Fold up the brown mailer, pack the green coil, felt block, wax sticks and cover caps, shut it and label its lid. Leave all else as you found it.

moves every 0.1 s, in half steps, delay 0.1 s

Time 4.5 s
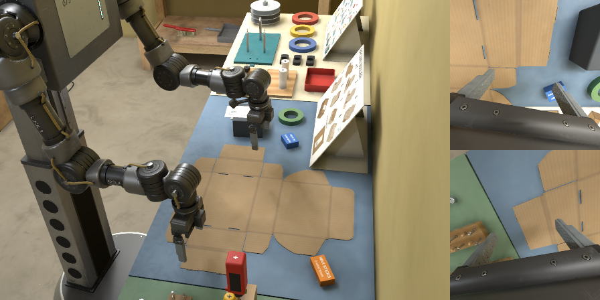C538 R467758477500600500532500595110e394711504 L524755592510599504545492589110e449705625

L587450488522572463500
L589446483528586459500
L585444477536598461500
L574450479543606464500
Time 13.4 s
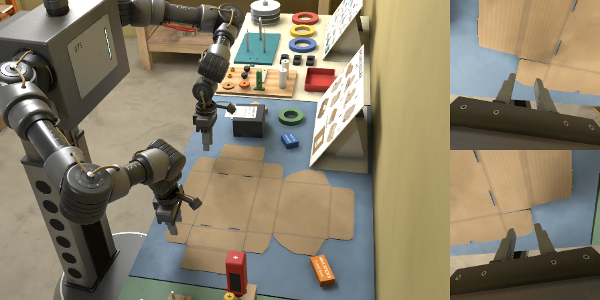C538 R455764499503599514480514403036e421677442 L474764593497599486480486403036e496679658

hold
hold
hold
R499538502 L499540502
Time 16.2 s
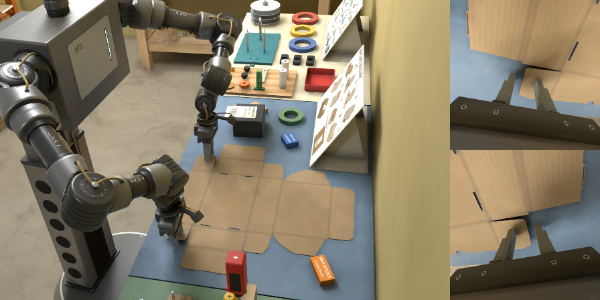C538 R454776499502599513480513403036e420685444 L475777595497599487480487403036e493687659

R508482534 L493482465
R506458526 L495460470
R509440536 L494440461
R512436555505500498500e538468518 L488436445496500500500e523456449
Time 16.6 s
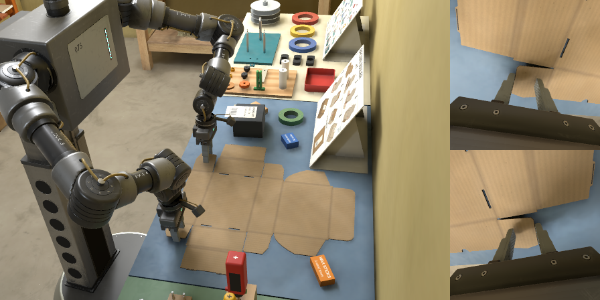C538 R455772503502599512479512403039e423685446 L474773590497599488480488403039e494687654

R514444575517500496500 L484442424481500503500e517466464
R517456580528500494500 L484454418472500506500
R518472587537500494500 L484470413464500509500
R517488589540500493500 L480488412462500508500
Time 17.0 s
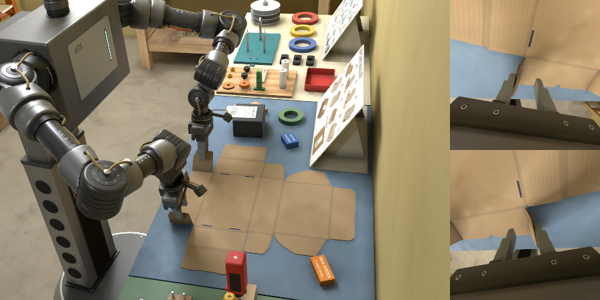C538 R459762519506596527480527406037e427682448 L470762574494596473480472406037e497681648

R515514584538500492500 L480516418462500508500
R515534573534500492500 L485536427465500507500
R511550552524500495500 L492550447476500505500
R507554535514500497500 L495552465487500501500
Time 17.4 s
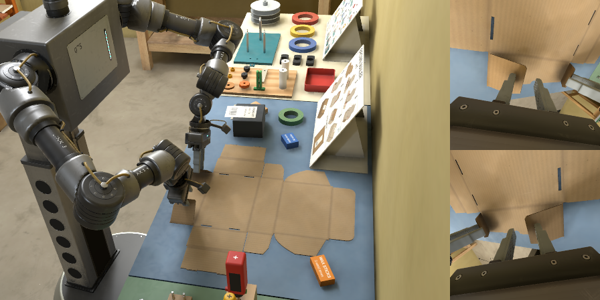C538 R462767533509588547482548414036e423692450 L467767560490588453482452414036e492693651

R503546519 L495546481494500500500
R500530511 L496530490
R502484510496500498500 L498484490503500499500
R504446510493500501500 L500446489507500499500
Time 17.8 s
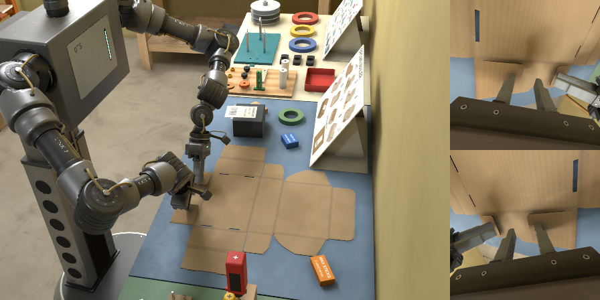C538 R462772536510587548482549415036e423696452 L466772558490587452482451415036e490697649

R515420478488500502500e535432493 L521422511512500498500e537428478
R521424433483500504500 L543426548519500497500
R527440399479500504500 L559442576521500496500
R529460389478500506500 L564458587523500497540
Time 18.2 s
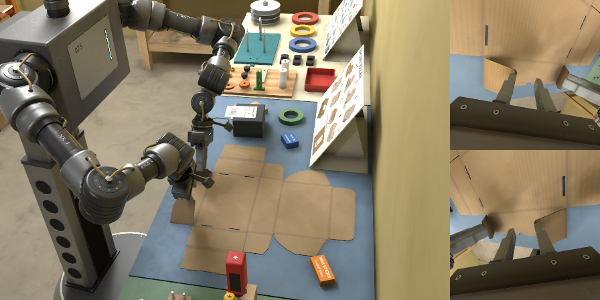C538 R465758526509592539481540410036e427683449 L473758564492592461481460411036e496683649

R532480381476500505500 L570478592523500497540
R531496379476500505500 L572492593523500497540
R531508379478500506500 L570506594523500497534
R527514381478500506500 L570510592523500497500
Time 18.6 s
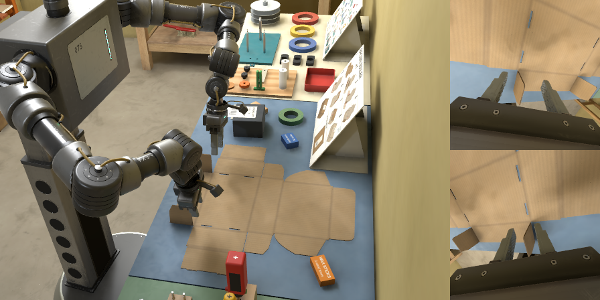C538 R471756503505597525480526406036e426674445 L486756581494596474480474406079e498675657

R527524381479500504500 L571520590521500496500e497476533
R524536384481500503500 L573532586519500495500e495488528
R525546387488500502500 L569546578e490500535
R524546395 L564552570
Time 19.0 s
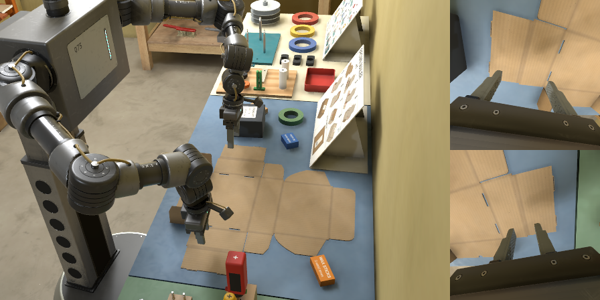C538 R475761484502599515479515403036e426672444 L499760596497599485479485403084e497672662

R514532430 L542538545
R505514472 L518516520
hold
hold
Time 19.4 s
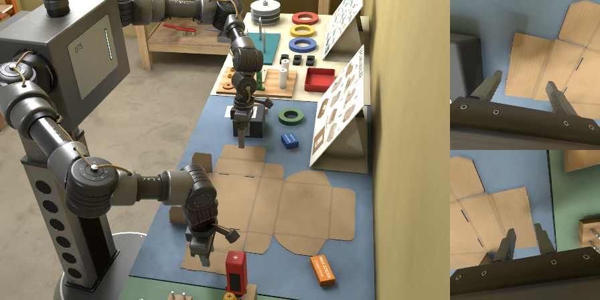C538 R478766472502599514479514403036e424674443 L506767603497599486479486403084e495674667

hold
hold
R504536502 L502532496
R504568500 L505560493
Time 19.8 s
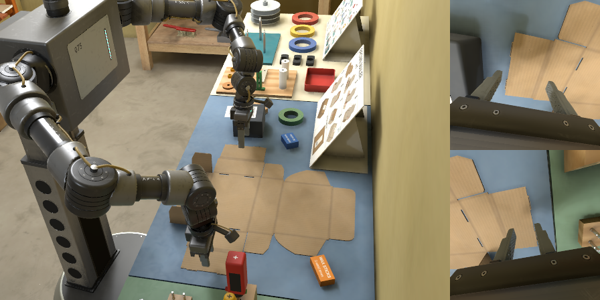C538 R478768472503599514479514403036e424675443 L506768603497599486479486403084e495674667

R502572501 L502566494
R504544502 L504540495
R502516510499500497500 L498516490
R501504518 L494504482501500498500
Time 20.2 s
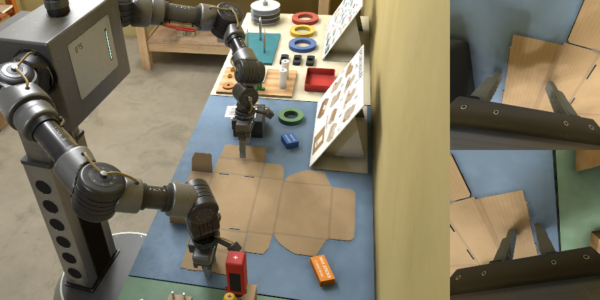C538 R479777473503599513479513403037e426680447 L507776602497599487479486403085e494680664

R504502521 L494502478
R505502519 L497500481
R504500512 L499498487
R504494512 L498492488
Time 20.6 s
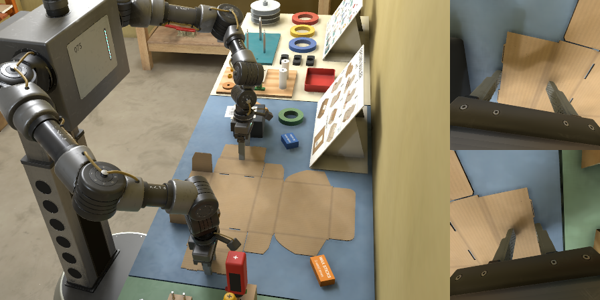C538 R479777474503599512479512403038e426681447 L506777600498599489479488403086e495680661

R504480512 L498478488
R505460515 L498460484
R506442526 L494440472
R507438531 L492438466
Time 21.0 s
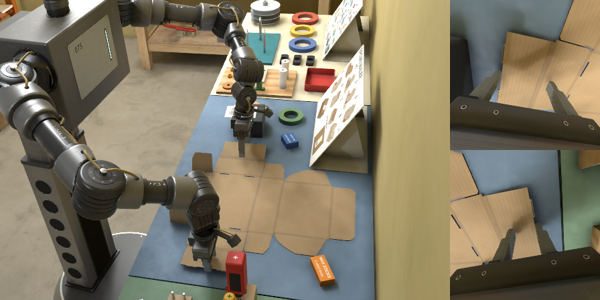C538 R479773475503599511479512403039e426679446 L506772600498599489479488403087e496678662

R502476505 L498476495
R495526470 L507524529
R491558453 L511558548
R495556470 L507556531
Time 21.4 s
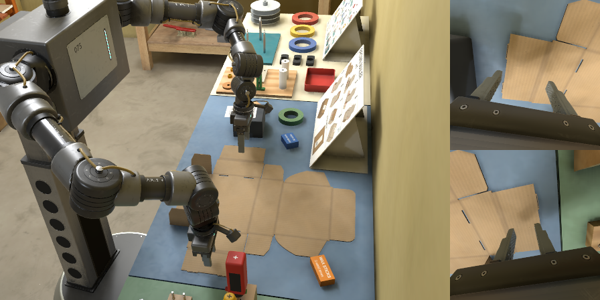C538 R479771473503599513479513403036e426676445 L506770601497599488479487403084e496676663

R499536502 L499538497
R505514526e512506513 L494514474
R508480534e515484506 L492480466
R507458531e511476500 L494456472
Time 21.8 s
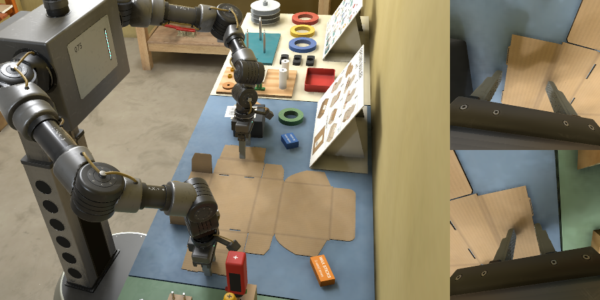C538 R479777474503599513479513403037e425680446 L506776600497599487479487403085e494681663

R509440536 L493440465
R508438544 L490438455
R513444564499500502500 L485446436502500501500e521468444
R516456576497500501500 L485458422504500500500
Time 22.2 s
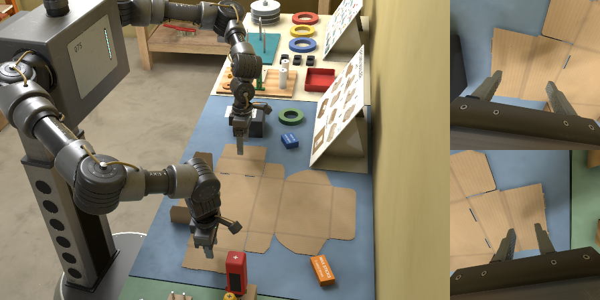C538 R480766482504599513479514403036e428675447 L504765593498599487479486403084e497676659

R521478586495500502500 L482478413504500500500
R520498588495500502500 L483498411504500500500
R516524587495500502500 L482526417504500500500
R514544575496500500500 L483546426505500498500
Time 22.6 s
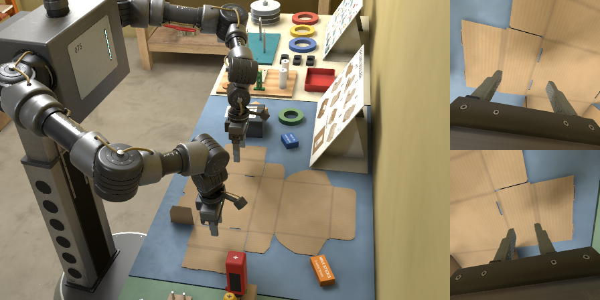C538 R485764500502600510479510403036e438675458 L501763575498599490479490403084e500674639

R509556556 L486556445
R507556535498500499500 L492554462
R503546519 L497546481500500500500
R502528512 L497528492
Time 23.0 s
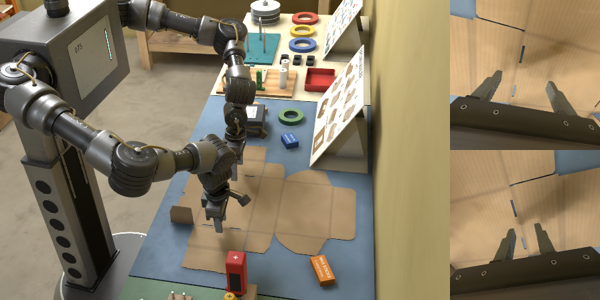C538 R486774508502600508479508403036e442682467 L499774567498600492479492403084e497681628

R502482512 L498482490
R502440510 L498440490500500500470
R500424494e506450481 L502426510501500498500
R494440474497500501500e501446477 L507442540504500500500e517446533
